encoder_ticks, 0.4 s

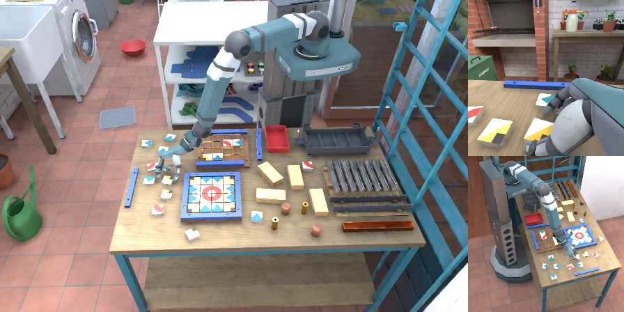R joints 77 82 76 -32 56, 247 -665 29, 58 -32 -75, -48 -88 0, 33, tips 15 14 125, 15 80 126, 6 44 74. Torso joints 818. Base. Camera 1234 -684 1067, -69 21 -70, 29 96 0
2928,2982,2918,1684,2685,33,15,14,125,15,80,126,6,44,74,818,0,0,2048

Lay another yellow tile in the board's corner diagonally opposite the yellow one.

2927,3007,2893,1684,2685,25,15,19,125,16,72,126,6,43,74,818,0,0,2048
